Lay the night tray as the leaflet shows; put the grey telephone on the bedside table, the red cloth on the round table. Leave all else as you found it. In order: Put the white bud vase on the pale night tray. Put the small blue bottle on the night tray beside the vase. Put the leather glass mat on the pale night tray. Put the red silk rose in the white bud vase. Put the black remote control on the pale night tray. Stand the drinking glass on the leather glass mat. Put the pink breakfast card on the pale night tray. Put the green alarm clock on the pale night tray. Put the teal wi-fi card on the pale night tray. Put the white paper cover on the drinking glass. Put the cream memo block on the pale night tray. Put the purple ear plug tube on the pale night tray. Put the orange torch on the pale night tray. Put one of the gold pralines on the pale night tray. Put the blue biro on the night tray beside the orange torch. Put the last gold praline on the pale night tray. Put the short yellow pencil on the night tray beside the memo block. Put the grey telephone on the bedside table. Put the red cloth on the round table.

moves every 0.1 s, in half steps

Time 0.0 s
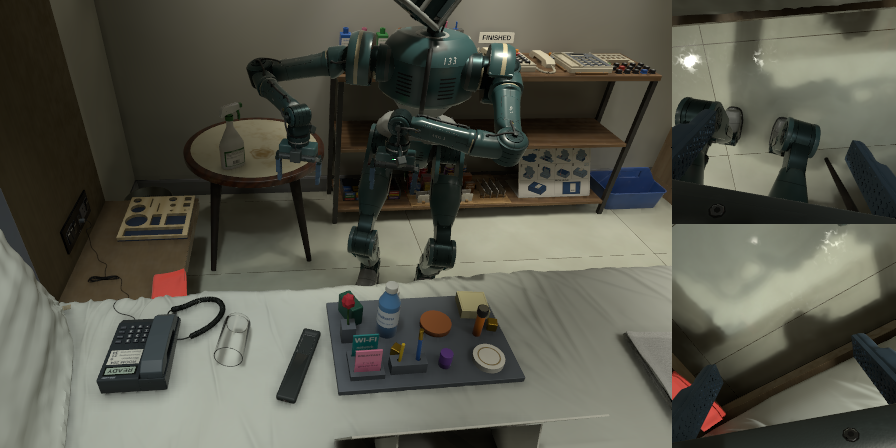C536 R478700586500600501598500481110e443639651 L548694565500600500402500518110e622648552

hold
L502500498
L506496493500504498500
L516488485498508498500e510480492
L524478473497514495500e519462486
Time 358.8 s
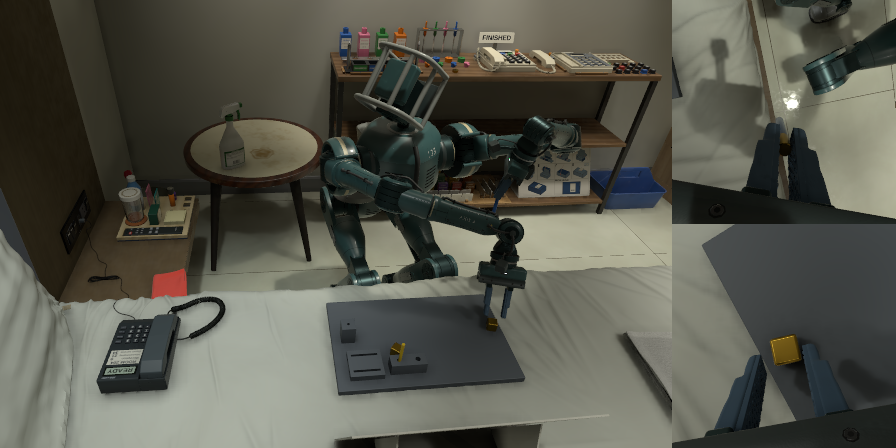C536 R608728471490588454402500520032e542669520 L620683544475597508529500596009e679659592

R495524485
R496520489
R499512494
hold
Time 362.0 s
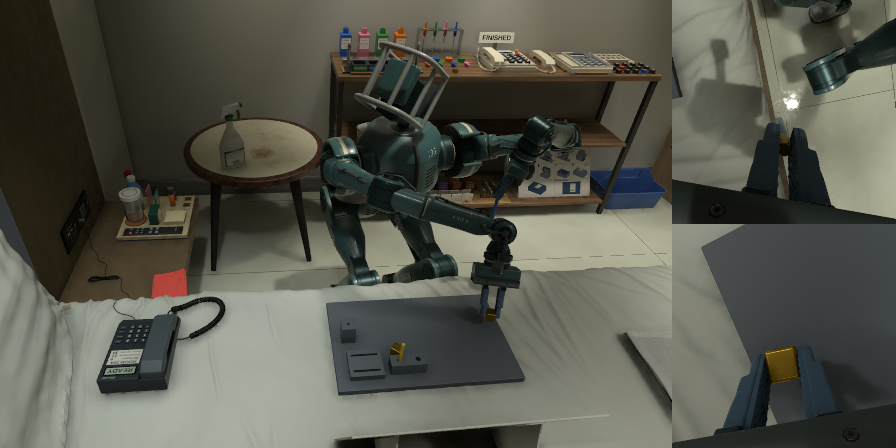C536 R604727470493588454401499513024e537667517 L620683544475597508529500596009e679659592

R444440539500472498500e403436487
R435442545500468500500
R428440550500464500500
R428442550502464500500
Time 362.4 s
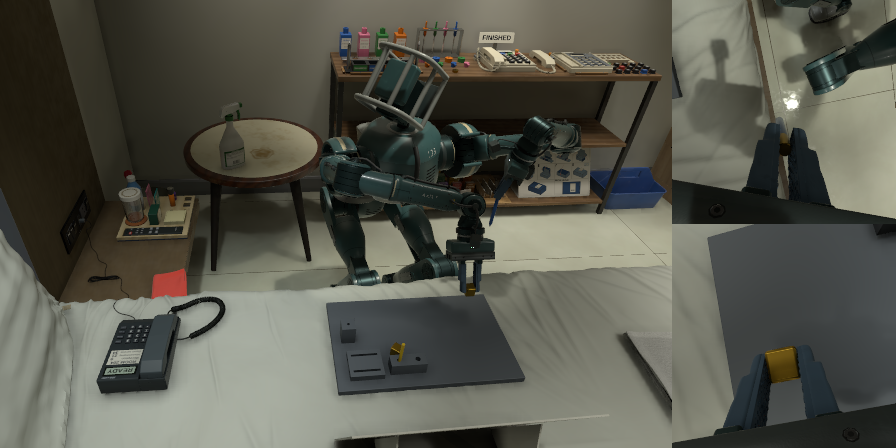C536 R591714479505588453401500490024e515655515 L620683544475597508529500596009e679659592

R425440551502464500500
R425442551502464502500
R425442551500464502500e394482524
R427442552500464502500e397488531
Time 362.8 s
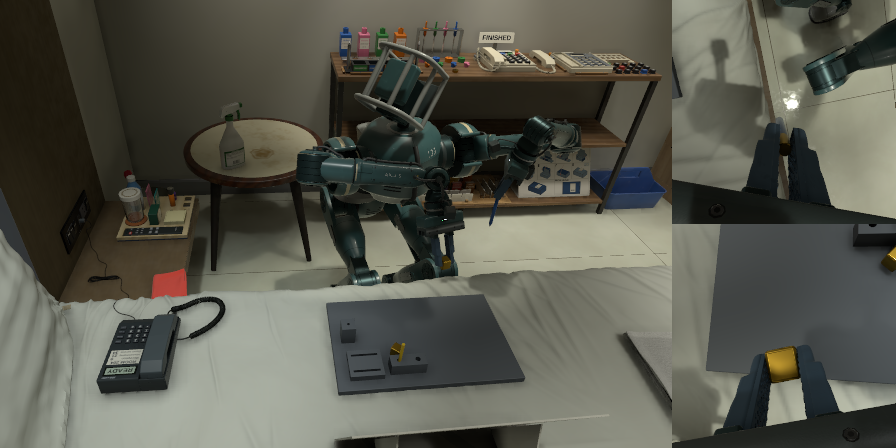C536 R573700491519588456408500461024e491650519 L620682544475597508529500596009e679659592

R427440552502464500500e399500533
R428442550502464500500e404508536
R432446547502466502500
R439452544502470502500
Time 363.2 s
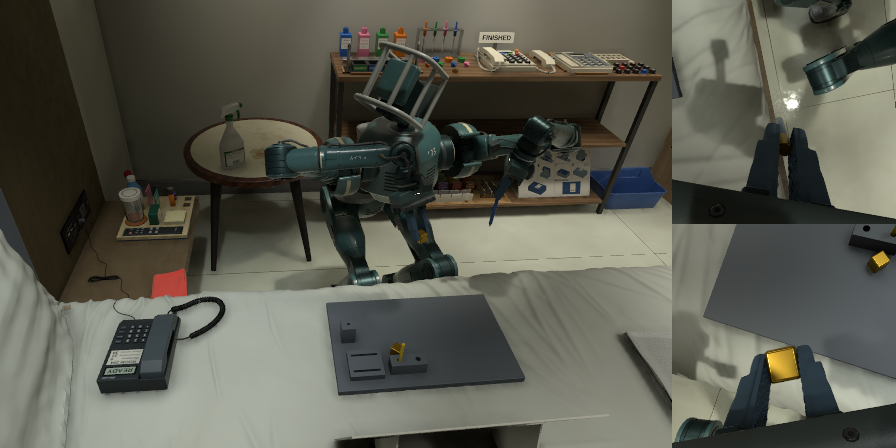C536 R559688501529588463421500439024e471651526 L620683544475597508529500596009e679659592

R454464533500476500500
R469476520500484500500
R486488509
hold
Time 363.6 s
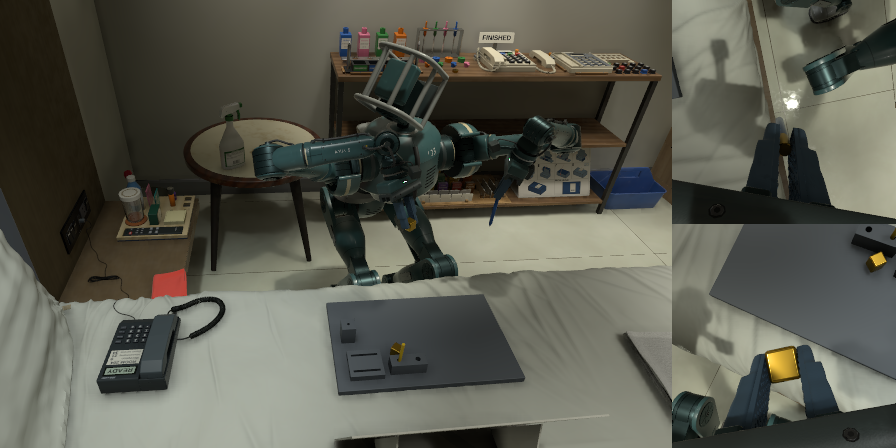C536 R553683505532588466427500431024e463653530 L620683544475597508529500596009e679659592

hold
hold
B500499496
B499497486
B498495471
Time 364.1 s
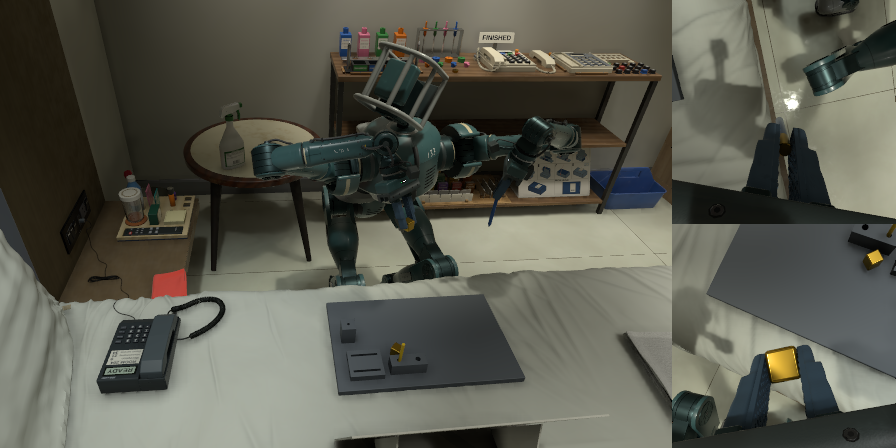C536 R552683505532588465426500432024e461653531 L619683544475597508529500596009e678659590

B497492456
B496490444
B495489435
B495488429
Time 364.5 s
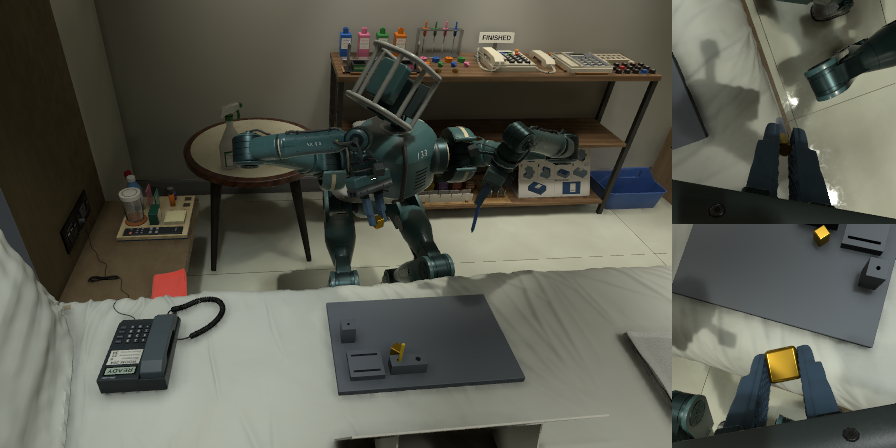C536 R529683508526588461416500445024e445653547 L602683535477597512545500589009e668659571

B495487427
B495487428
B495488433
B496490442
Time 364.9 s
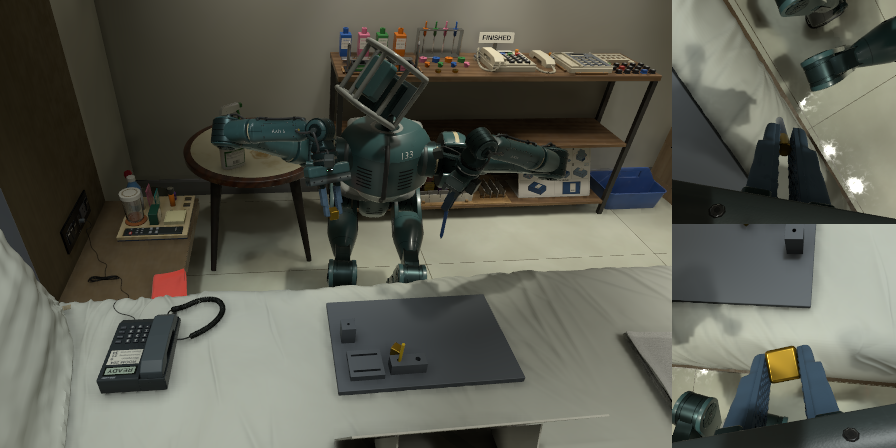C536 R504683515518588456408500462024e427653573 L581683528480597516561499579009e651659549

B497492453
B497494467
B498497482
B500499491
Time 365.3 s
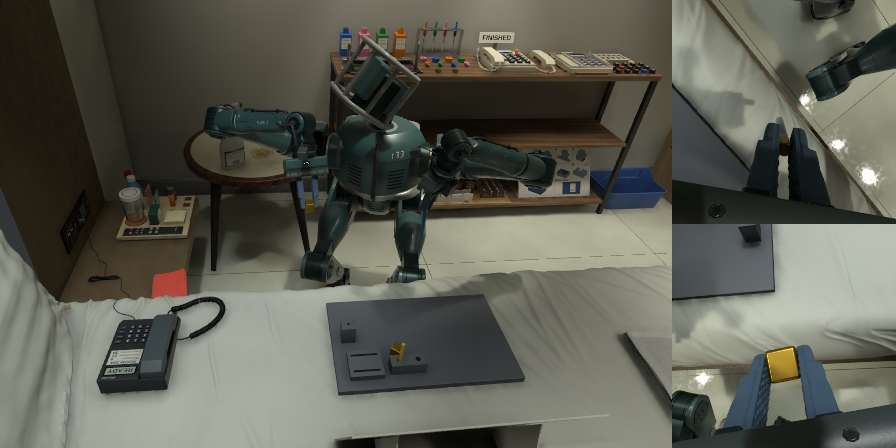C536 R488683523512588454403500474024e420653587 L565682526482597519571499571009e640659540

B501498487
B502495473
B502491456
B502489444
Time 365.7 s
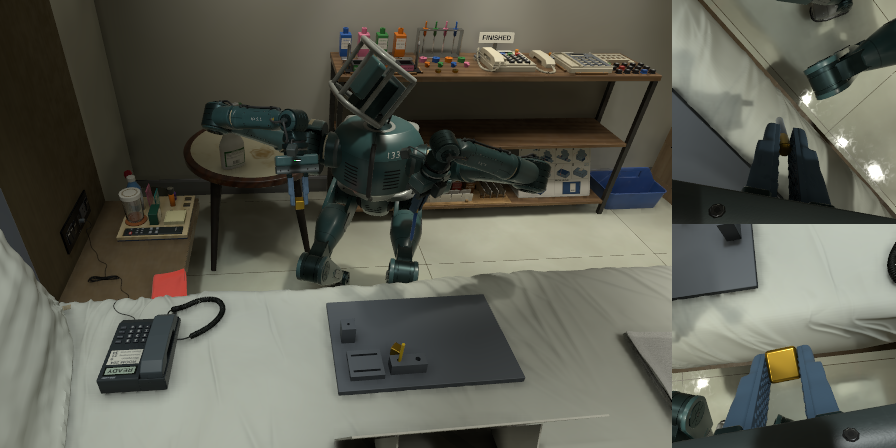C536 R481683526509588454402500480024e416653596 L559682524483597520574500567009e632659532

B502488435
B502487429
B503486427
B503486429
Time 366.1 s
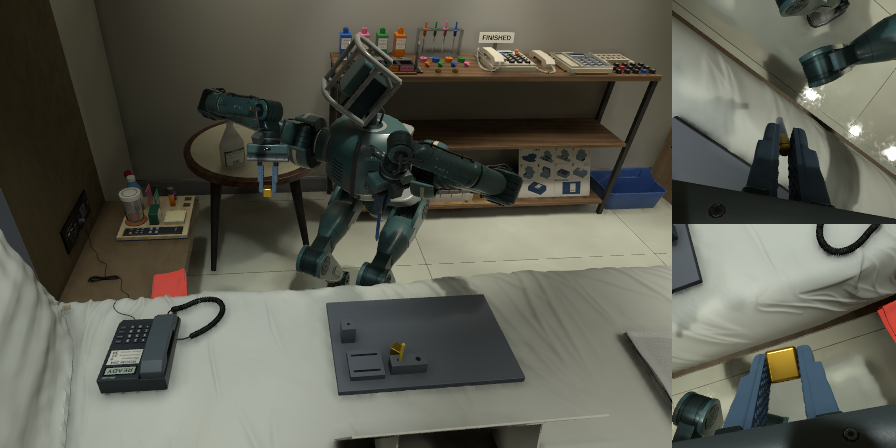C536 R456683542499588453400500502024e408653622 L531683523488597523587500549009e607659516

B502488434
B502489442
B502491453
B501494467
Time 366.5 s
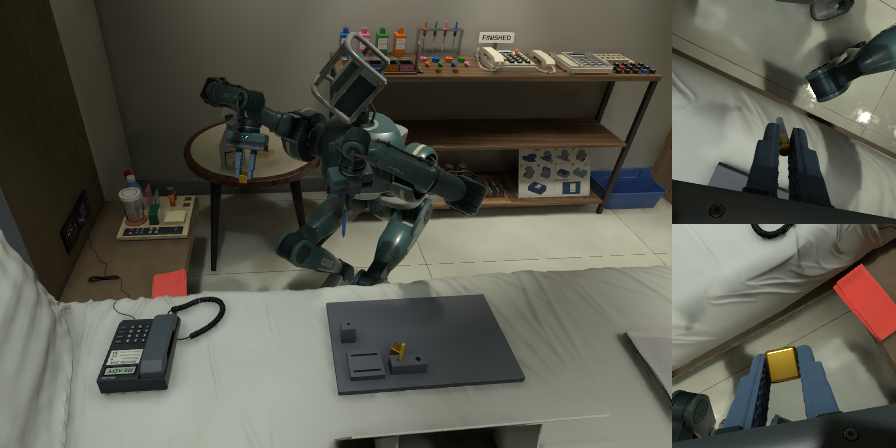C536 R440683557492588454402500518024e406653646 L511683526492597525594499534009e582659506

B500497482
B501499491
B502498487
B504497473
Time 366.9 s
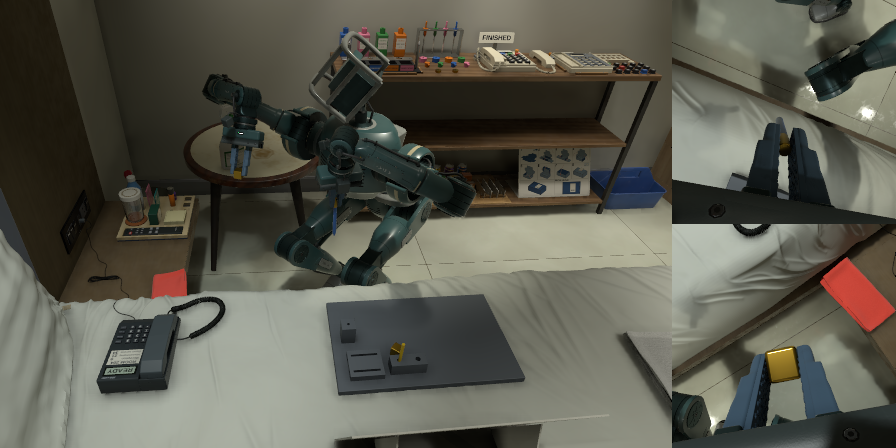C536 R435683563489588454403500524024e406653652 L504683528493597525596500528009e576659504

B506494457
B507492444
B508491435
B509491429
